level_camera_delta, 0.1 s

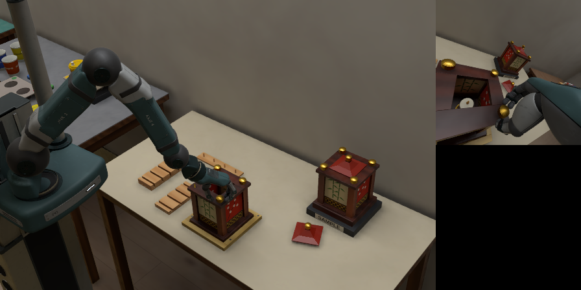R -74 1173 1330, 0 100 9, 100 -1 7, 33, tips 15 23 124, 23 71 126, 6 71 125. Base. Camera 1361, -4 59 81, 100 7 0

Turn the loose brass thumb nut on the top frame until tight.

R500500502484477498500t500500500i500501500m500500500 B500500500
